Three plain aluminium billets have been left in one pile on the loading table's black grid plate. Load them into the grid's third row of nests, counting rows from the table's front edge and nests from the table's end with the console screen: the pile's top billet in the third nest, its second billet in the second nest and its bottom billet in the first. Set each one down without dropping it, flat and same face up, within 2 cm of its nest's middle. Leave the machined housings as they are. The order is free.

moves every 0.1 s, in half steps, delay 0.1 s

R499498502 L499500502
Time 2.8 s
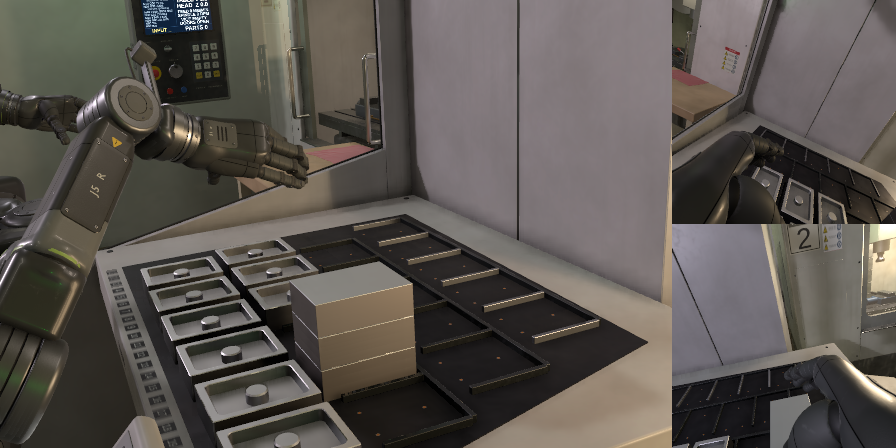C517 R469550488511565575599487496096t515488623i521606624m504606625r487607622l472604602e420570393 L382548591576548456444512418096t515512623i521394624m504394625r487393622l472396602e286593593

Rt500499499i500502499
Rt500492497i500509496m500505498r500503499
Rt498485492i500517490m500512493r500509495l499505497
Rt499480487i500522484m500520486r500516490l499511492
Rt500484488i500517487m500515489r500517488l498518484
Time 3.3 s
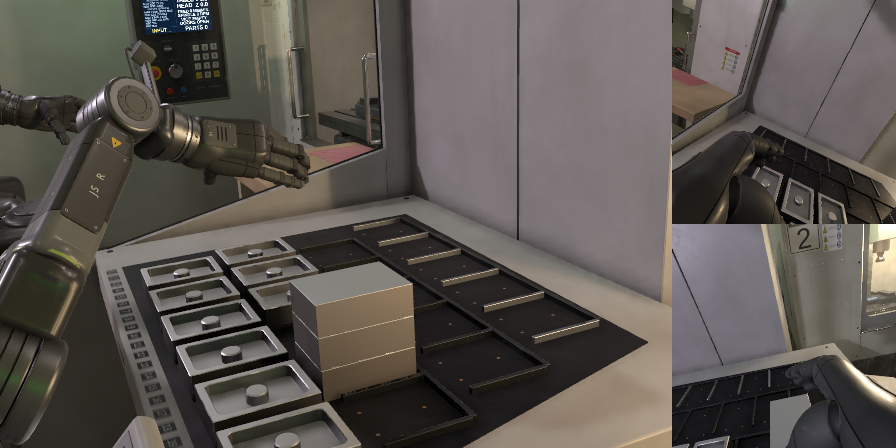C517 R469550488512565575599487496096t514474616i521620617m504618619r487615617l471609599e419570393 L381548591576549456444512418096t515512623i521394624m504394625r487393622l472396602e286593593

Rt499490490i500510490m500510491r500511491l499513487
Rt501496495m500506495r500507494
Rt501498497m500504496r500506495l499504495
Rt501501500i500498501m500501500r500502498l500502498
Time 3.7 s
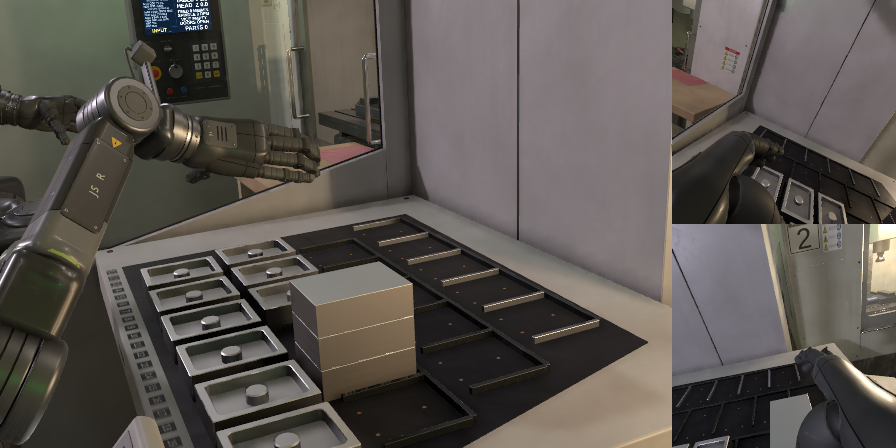C517 R469550488512565575599487496096t514464607i521630608m504629609r487627608l471620589e419570393 L381548591576549456444512418096t515512623i521394624m504394625r487393622l472396602e286593593

R503500506496502503500t500504505i500493506m500495505r500495504l501497503
R507504508494506506500t500504505i500493505m500495504r500495504e520482504
R514506512490512510500t500503504i500494505m500494505r500495504e538466509 L500500504
R521508516485518515500t500504503i500496503m500495504r500496503e553448515
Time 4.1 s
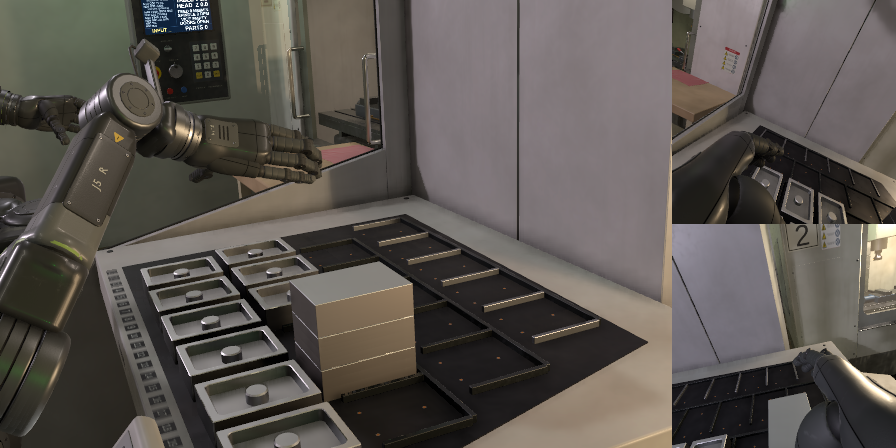C517 R470551489512568572599491492096t515468611i521623613m504624613r487624610l471618591e424566394 L381548591576549456444512418096t515512623i521394624m504394625r487393622l472396602e286593593

R526512519483522516500e565442523
R528514520482522517500t500504502e570444531
R529514518479524518500t500501500i500498501m500499500e567438536
R527516517479524518500t500506504i500495503m500497501
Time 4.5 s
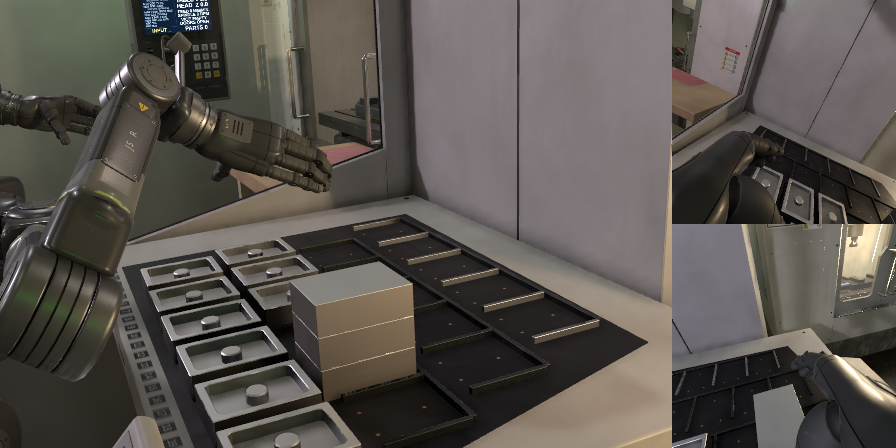C517 R477554492514579560597502476096t515472613i521620615m504621616r487621612l472618592e438553400 L382548591576549456444512418096t515512623i521394624m504394625r487393622l472396602e286593593

R526518519480524516500t500501501i500499500m500499500
R525520518481524515500t500504502i500497501m500498500
R525522518481526515500t500498498i500503498m500502499
R525524518481526515500e532436551
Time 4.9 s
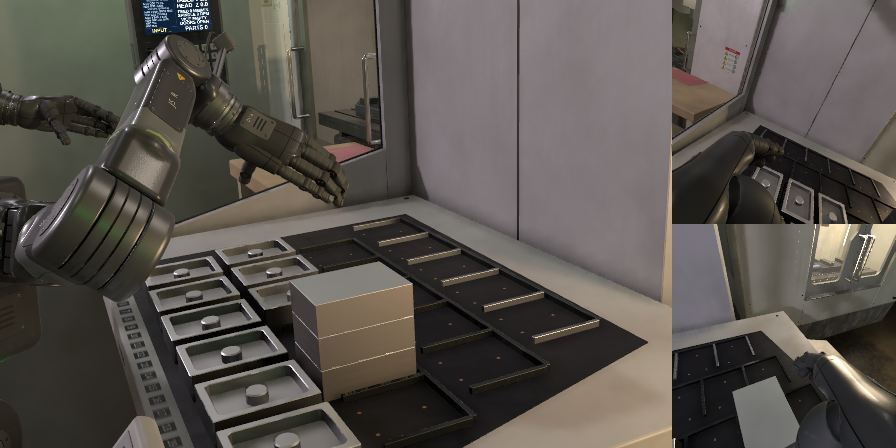C517 R482559494513589545590508457096t515475615i521617616m504619616r487621612l472618592e447539409 L382548591576549456444512418096t515512623i521394624m504394625r487393622l472396602e286593593

R525528518479526514500t500498499e520426552
R523530517479526514500e520432556
R523532517480526512500e521438562
R523536517479526509500e516438568
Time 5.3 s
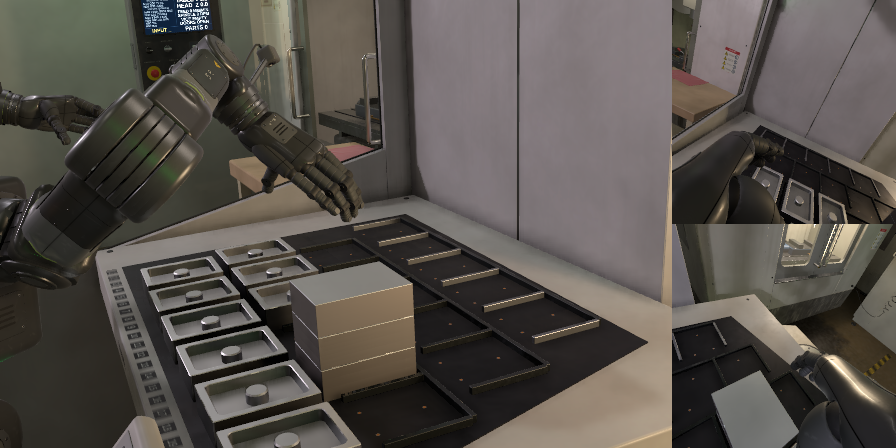C517 R488567497511595528578509439096t515473614i521620615m504621616r487621612l472618592e451524422 L382548592576549456444512418096t515512623i521394624m504394625r487393622l472396602e286593593

R522538514480526507500e517444573
R519542515480528507500
R517544514478528506500
R518548512478526506500
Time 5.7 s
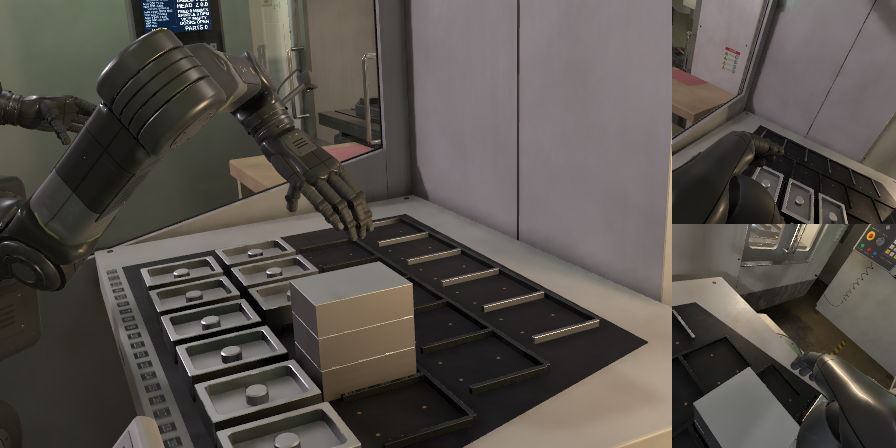C517 R492575499509599513566503425096t515473614i521620615m504621616r487621612l472618592e457515438 L382548592576549456444512418096t515512623i521394624m504394625r487393622l472396602e286593593

R518548512479526505500
R517544511480524503500e524490581
R515534510485520503500e514488571
R510524507489514503500
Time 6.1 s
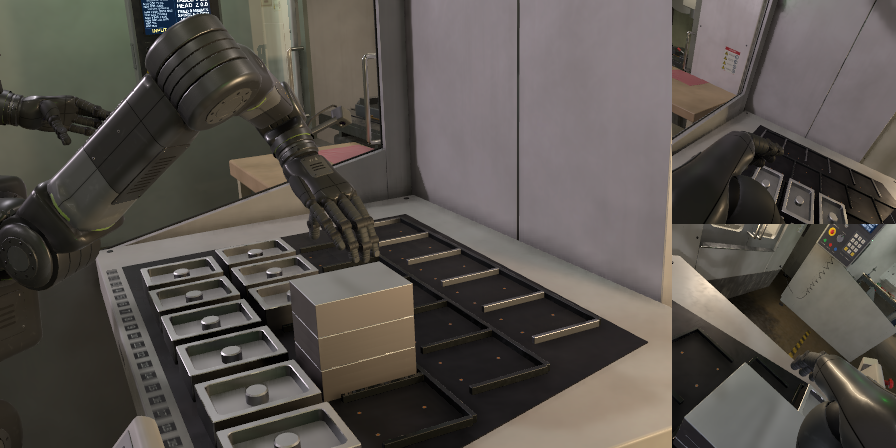C517 R497586501506600494549492413096t515473614i521620615m504621616r487621612l472618592e463513456 L382548592575549456444512418096t515512623i521394624m504394625r487393622l472396602e286593593

R503510504495508502500
R498502499
hold
hold
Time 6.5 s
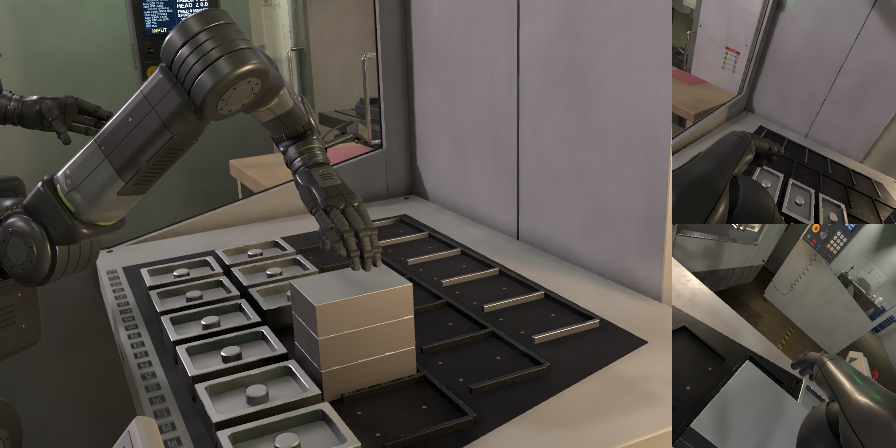C517 R497588502505599491546490412096t515473614i521620615m504621616r487621612l472618592e464513459 L382548592575549456444512418096t515512623i521394624m504394625r487393622l472396602e286593593

hold
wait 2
R496494500
hold
hold
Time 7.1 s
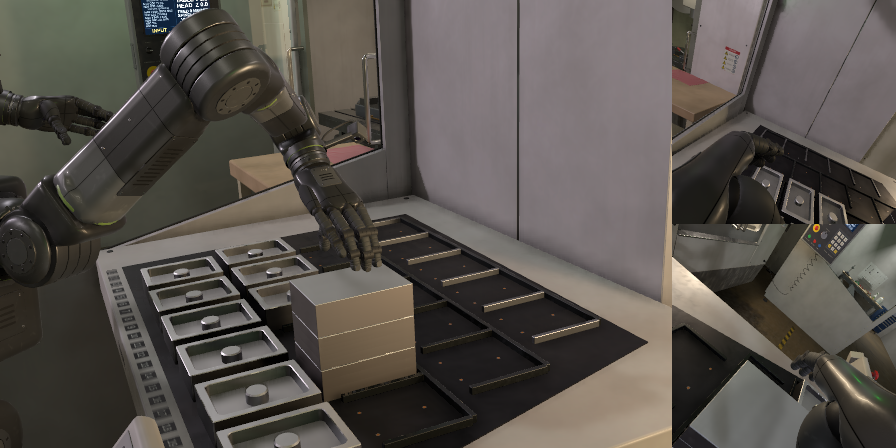C517 R497587502505600491546490412096t515473614i521620615m504621616r487621612l472618592e463513459 L382548592575549456444512418096t515512623i521394624m504394625r487393622l472396602e286593593

hold
hold
R498496499 L498504499
Re495508497 L497512501e498512504
R498494499e491516495 L497522501e498520508
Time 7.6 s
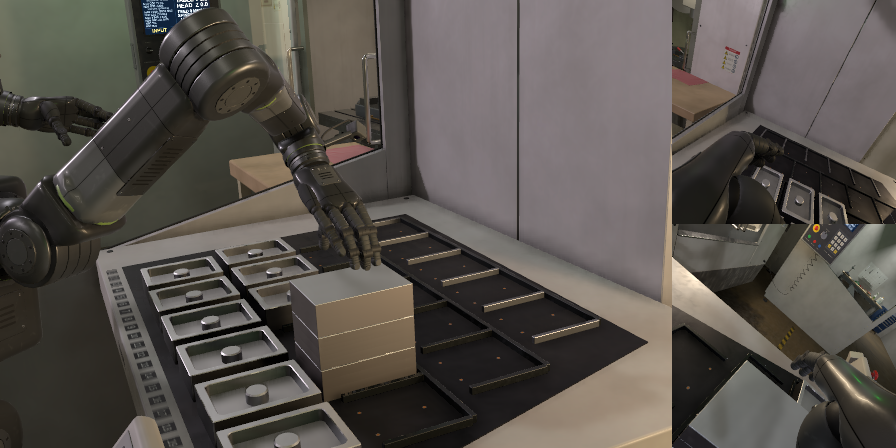C517 R497587502505600491546490412096t515473614i521620615m504621616r487621612l472618592e463513459 L382550592575549456444512418096t515512623i521394624m504394625r487393622l472396602e285594593

Re489522494 L499528502e499528511
Re488524493 L499530502498500499500e501530512
Re488528493 L497536501e500536513
Re485530494 L496538500e501540514
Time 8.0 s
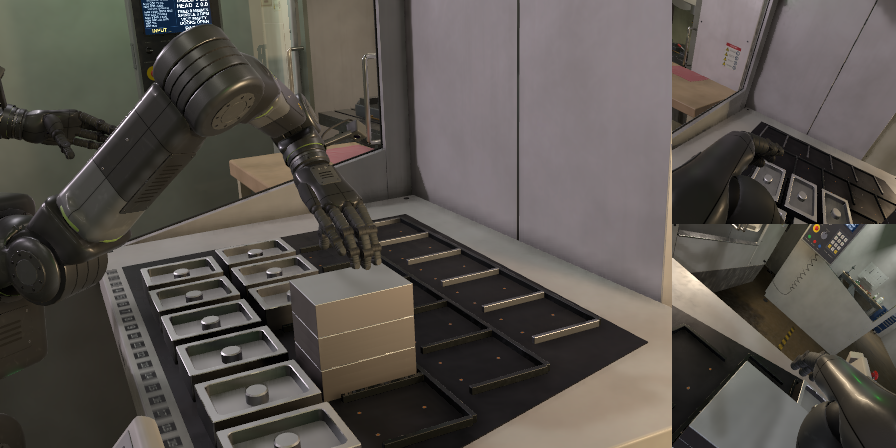C517 R497587502505600491546490412096t515473614i521620615m504621616r487621612l472618592e461519457 L382557592575548455444511418096t515512623i521394624m504394625r487393622l472396602e285601596

Re485530494 L496534498e502538517
R496498498e486530497 L498534499e502536517
Re488528498 L498530499e503532515
Re491526500 L496528498e501528514
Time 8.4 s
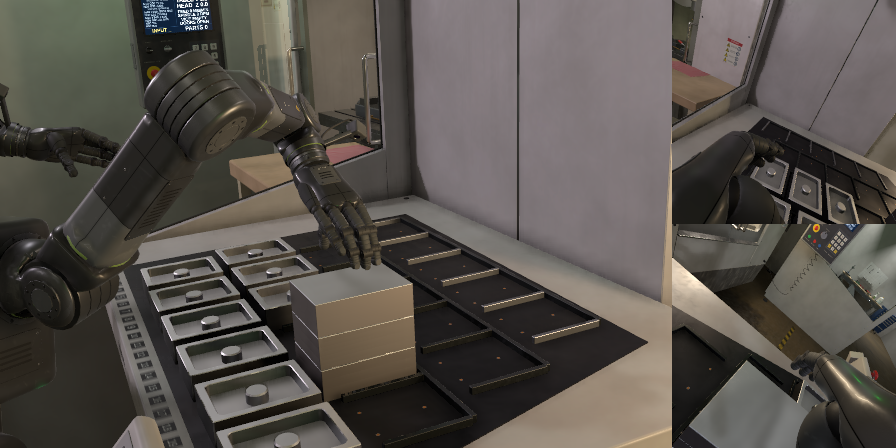C517 R497587502505600491546490412096t515473614i521620615m504621616r487621612l472618592e458525456 L382565592576548455444511418096t515512623i521394624m504394625r487393622l472396602e286609599

R498498499e493520501 L496520495e499520511
Re496514503 L496510495e498510508
L496502495503500499500
hold
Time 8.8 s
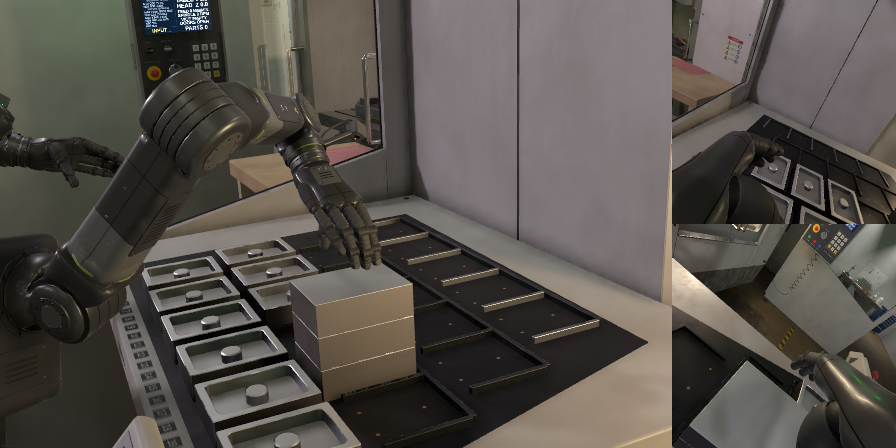C517 R497587502505600491546490412096t515473614i521620615m504621616r487621612l472618592e456529456 L382568592576548456445512418096t515512623i521394624m504394625r487393622l472396602e285612601

hold
hold
hold
R502516496
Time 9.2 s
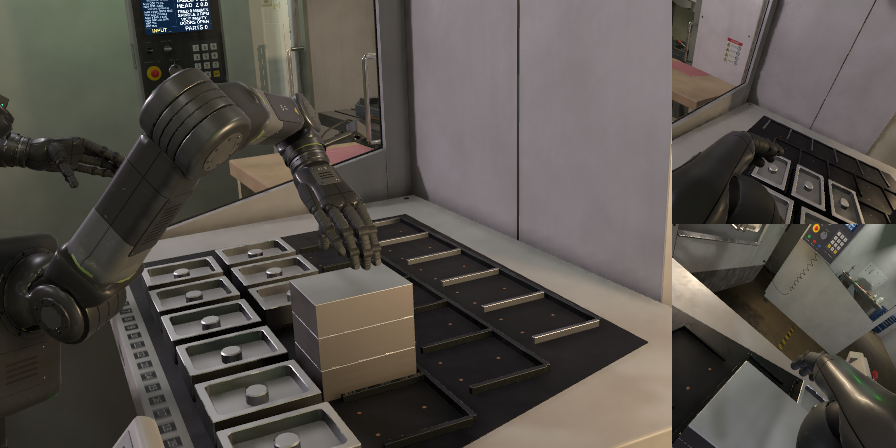C517 R497587502505600491546490412096t515473614i521620615m504621616r487621612l472618592e457528456 L382568592576548456444512418096t515512623i521394624m504394625r487393622l472396602e285612601

R504532493500502500500
R503544495
R501546498
R498542499
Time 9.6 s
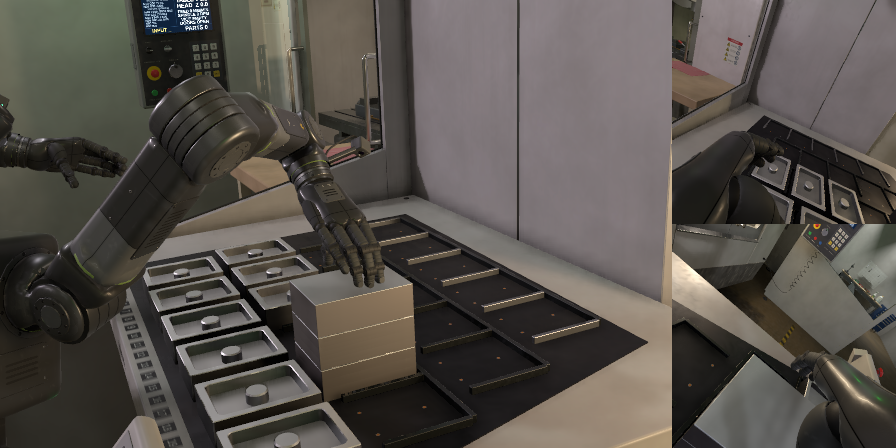C517 R498596501504600491545490411096t515473614i521620615m504621616r487621612l472618592e460531456 L382568592576548456444512418096t515512623i521394624m504394625r487393622l472396602e285612601

R496534498
R496518498
hold
R498498499
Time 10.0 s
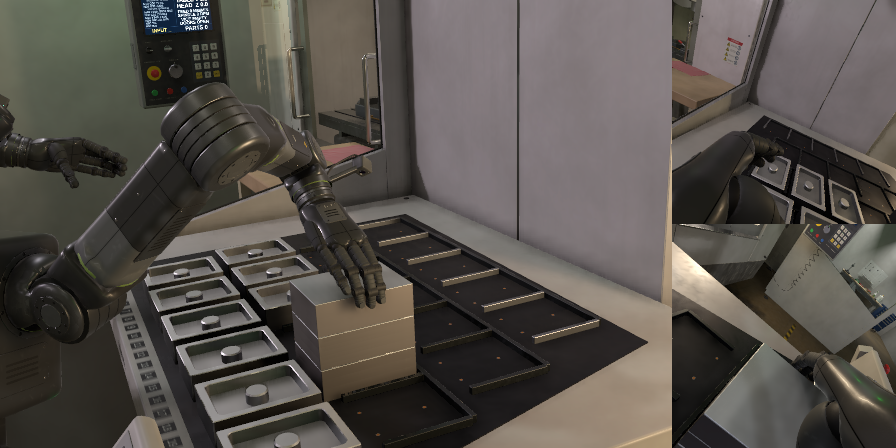C517 R498601501505600491545490411096t515473614i521620615m504621616r487621612l472618592e462533457 L382568592576548456444512418096t515512623i521394624m504394625r487393622l472396602e285612601

Rt500503502i500498502m500498502r500498502l500499502
Rt500505503i500496503m500496503r500496503l500497503
Ri500495504m500495504r500496503l500496504
Ri500494504m500495504r500495503l500495504
Ri500499500m500495503r500495503l500495504
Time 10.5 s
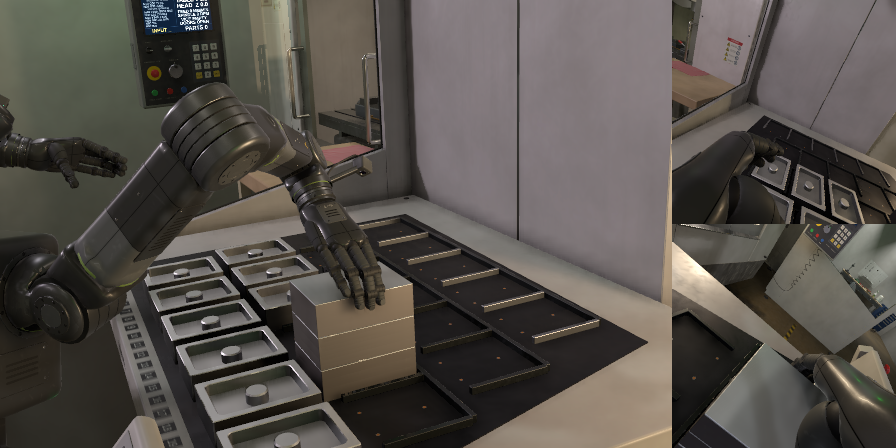C517 R498601501505599491545490411096t515478617i521617618m504616620r487617616l472613596e462533457 L382568592576548456444512418096t515512623i521394624m504394625r487393622l472396602e285612601

Rt500501501m500494503r500496503l500495504
Rt500502501m500494503r500496503l500495503
Rt500503502m500495503r500496503l500496503
Rt500503502i500501500m500500501r500495503l500494504
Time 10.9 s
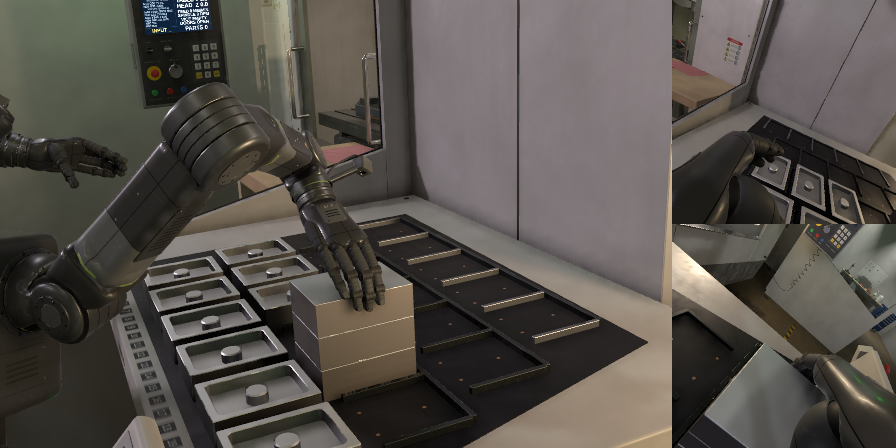C517 R498601501504600491545490411096t515480619i521616617m504611624r488611619l472607600e462533457 L382568592576548456444512418096t515512623i521394624m504394625r487393622l472396602e285612601

Rt500503502m500500499r500494502l500496502
Rt500505503r500499500l500498501
Rt500507502i500497501m500496501r500498501l500501500
Rt501522505i500489504m500492502r500497501
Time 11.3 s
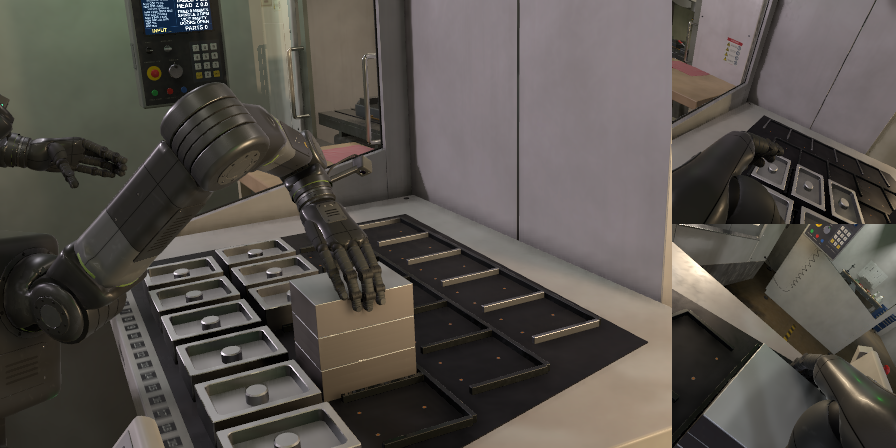C517 R498601501504599491545490411096t515482621i521617618m504611623r488610620l472604602e462533457 L382568592576548456444512418096t515512623i521394624m504394625r487393622l472396602e285612601

Rt501536505i500483506m500487503r500494502
Rt501536503i500482506m500485502r500491502l500497502
Ri500482505m500484502r500490502l500499501
Rt500533503
Rl500499501
Rr501493502
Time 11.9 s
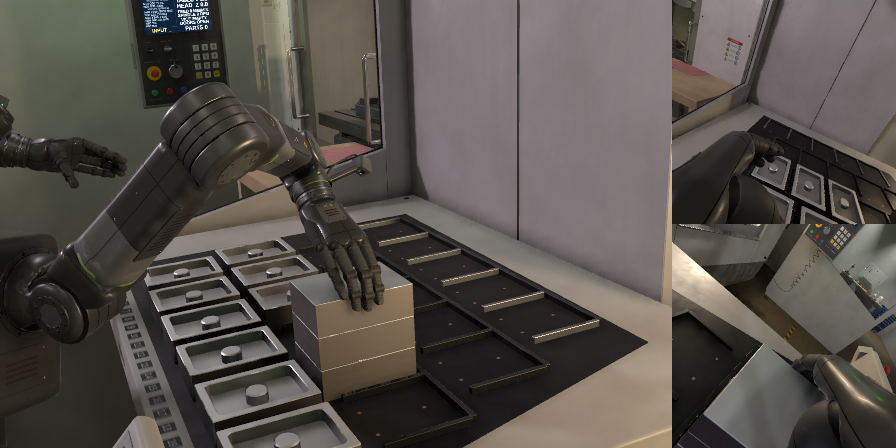C517 R498601501505599491545490412096t516490623i521614618m504610624r488609620l472605602e461533457 L382568592576548456444512418096t515512623i521394624m504394625r487393622l472396602e285612601

hold
hold
Rt499533502m501484502r501491502
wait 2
Rt498531502
hold
R499494497
R496490498t497531502i500481506
R496486498
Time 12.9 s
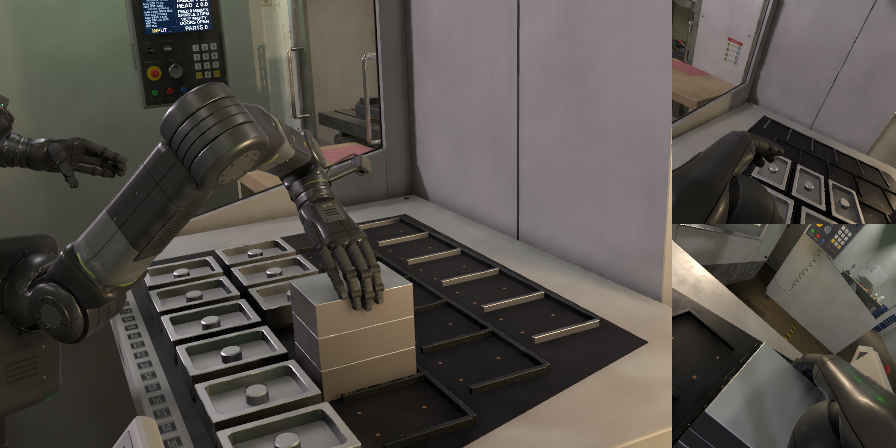C517 R498601501504600491545490411096t516491623i521615618m504611624r488610620l472605602e461533457 L382568592576548456444512418096t515512623i521394624m504394625r487393622l472396602e285612601

R494484499
R494480499
R494478499t496530502r500489503l501499501
Rt500534502i499482506m500486502r500494502l500499500
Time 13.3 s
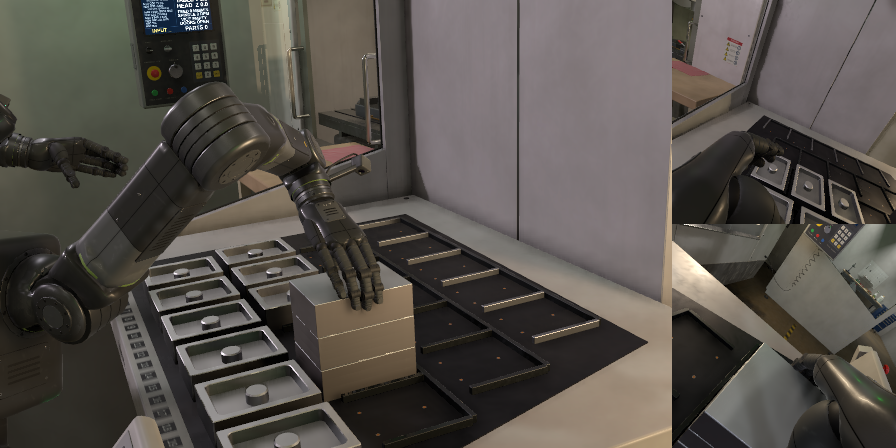C517 R498600501504600491545490411096t516491623i521614618m504611624r487610620l472604603e461532456 L382568592576549456444512418096t515512623i521394624m504394625r487393622l472396602e285612601

L494498499
Rl500502499
hold
hold
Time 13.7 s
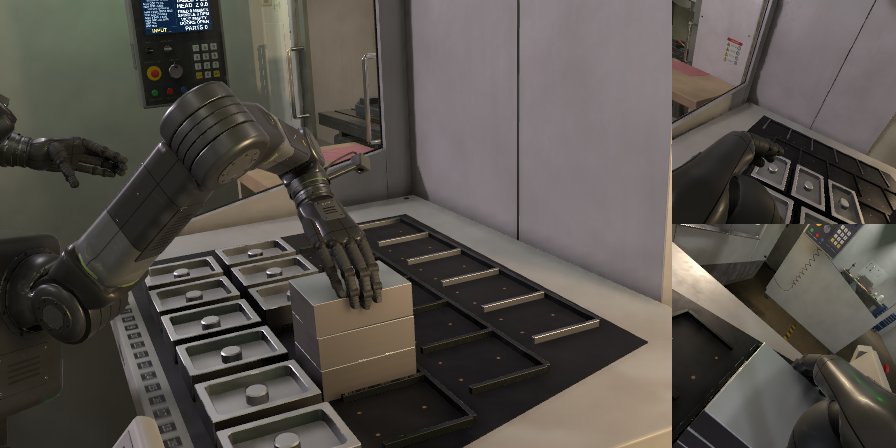C517 R497600501504600491545490411096t517491623i520615618m504611624r487610620l472604603e461532456 L382568592576549456444512418096t515512623i521394624m504394625r487393622l472396602e285612601

R496478498
R496472498t499534501l500499500
R496468500
R496454500
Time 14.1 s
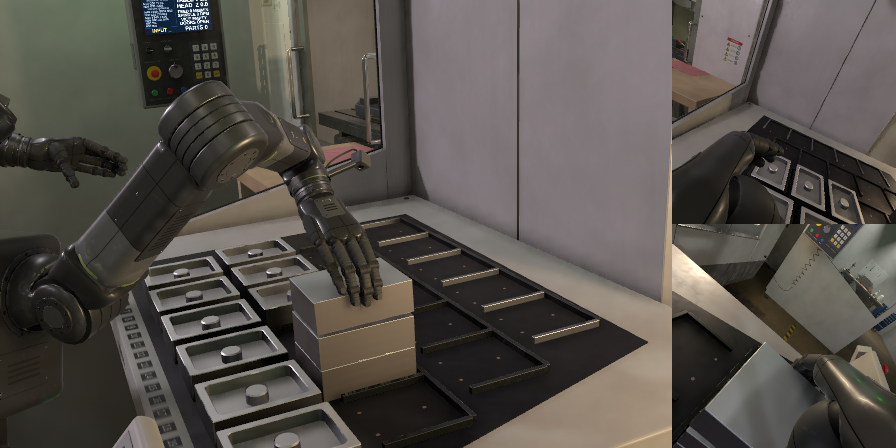C517 R498598501504600492545491411096t518492623i520615618m504611624r487611620l473603602e460532456 L382568592576549456444512418096t515512623i521394624m504394625r487393622l472396602e285612601

R496452500l499502499
R496460500
R496476500t499533501i500484504m500480501r500495501
R499512497t501531493i500470501m500471497r500495501
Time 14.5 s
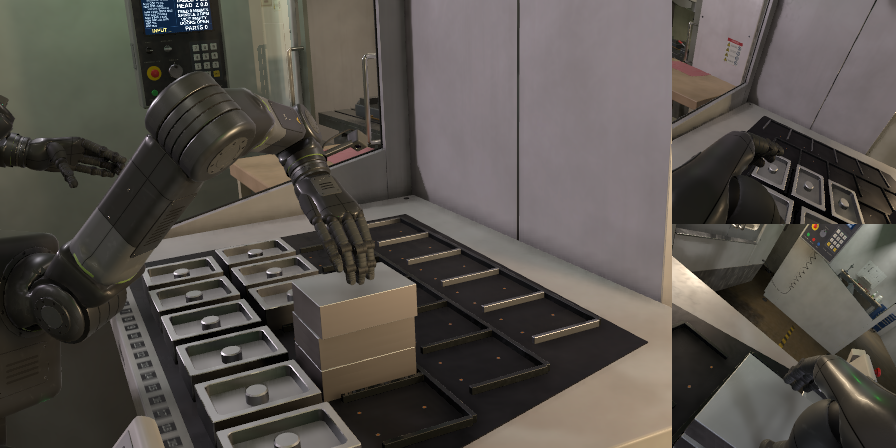C517 R497590501505599491545490411059t517523625i520597624m504596626r488604622l472605601e458529456 L381568592576548456444512418096t515512623i521394624m504394625r487393622l472396602e285612600

R501518498t502530489i500468499m500471497r500495501
Rt498501500i501496500m500502500r500496500l500498502
Rt498491505i501506501m500510502r500497499
Ri501503501m500506501r500498499l500497502
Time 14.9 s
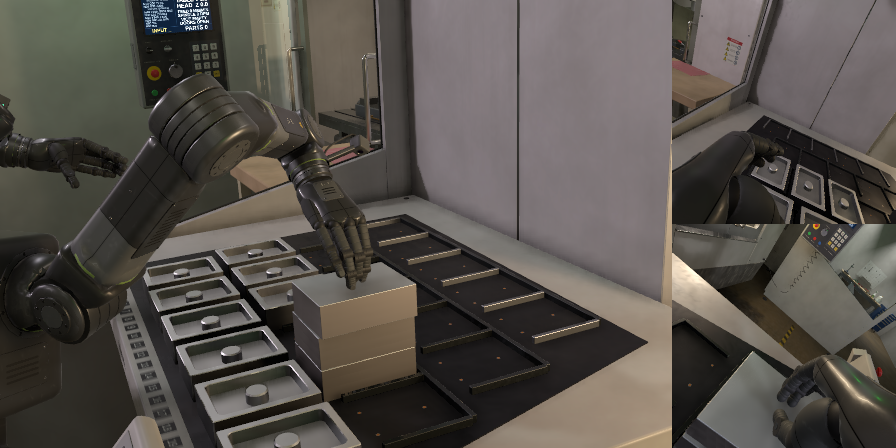C517 R498593501505599491545490411032t516536623i521581626m504585625r488598622l472603603e459530456 L382568592576548456444512418096t515512623i521394624m504394625r487393622l472396602e285612601

Ri500495500m500495500r500496500l500496502 L496498498
R498498499t499500501i500495500m500495500r500495500l500496502
Rt499501500i500495500m500495500r500495500
R498500499i500495500m500495500r500496500l500502499
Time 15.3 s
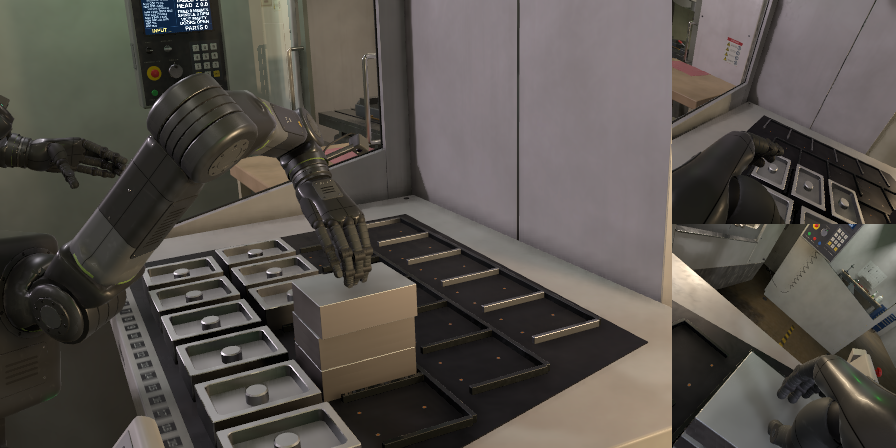C517 R497592501505600491545490411025t516536624i521573625m504578625r488593622l472599605e458530456 L382568592576548456444512418096t515512623i521394624m504394625r487393622l472396602e285612601

Rt499502500i500495500m500495500r500495500
Ri500495500m500495500r500495500
Ri500495500m500495500r500495500
Rt500502500i500495500m500495500r500495500l500503498
